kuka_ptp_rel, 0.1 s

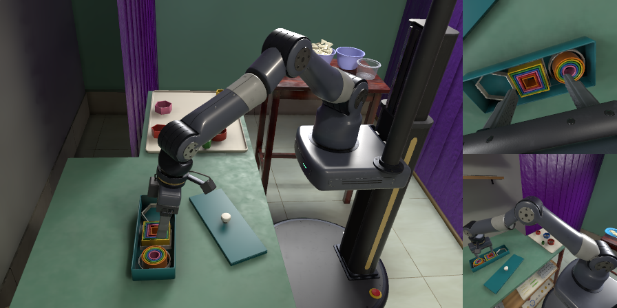R joints -36 64 43 -7 65 40, 612 366 86, 19 -1 -98, 3 100 0, 75. Torso joints 486. Base. Camera 581 1075 754, -14 -82 -56, -99 13 6

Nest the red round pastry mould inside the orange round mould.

PTP_REL {A1 1.28, A2 -2.94, A3 5.75, A4 0.00, A5 -2.93, A6 -0.96}
GRIP(79.7)
